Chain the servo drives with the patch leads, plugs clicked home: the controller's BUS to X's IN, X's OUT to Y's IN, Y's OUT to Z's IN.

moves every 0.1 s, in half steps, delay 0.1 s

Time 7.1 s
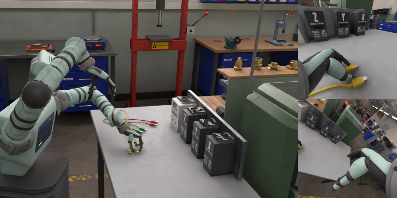C521 R458625587500600500599500489081t513490603i518589604m503590605e413604522 L494725653514572432402500480014t513479605i513443605m505464562e422681737

hold
Lt500494500i500505500
hold
Lt500494500i500505500
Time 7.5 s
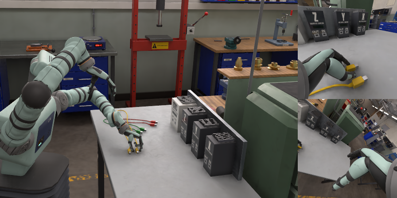C521 R458625587500600500599500489081t513490603i518589604m503590605e413604522 L495725653514572432402500480008t513476605i513446605m505464562e422681737

Lt499495500i500505500
Lt499495500i500505500
Lt500497500i500501500
Lt501491497i502509497m500500499
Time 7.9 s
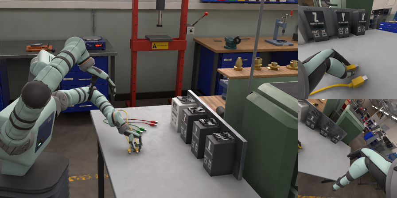C521 R458625587500600500599500489081t513490603i518589604m503590605e413604522 L494725653514572432402500480004t513472605i513449606m505464562e422681737

Lt502483493i503518493m500500497
Lt503476489i505524489
Li504523489m500500497
Li505524489m500500497
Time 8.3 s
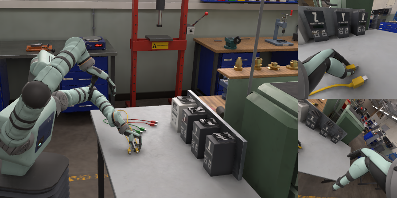C521 R458625587500600500599500489081t513490603i518589604m503590605e413604522 L495725653514572432402500480001t513470604i513450605m505463560e422681737

Lt502477490
Lm500500497
hold
hold
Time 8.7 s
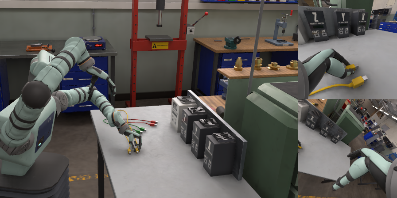C521 R458625587500600500599500489081t513490603i518589604m503590605e413604522 L494725653514572432402500480001t513470604i513450605m505463557e422681737

L500484496m500500498
L504470494498498501500e510482498
L512462493490490507500
L522458491479482511500m500499498
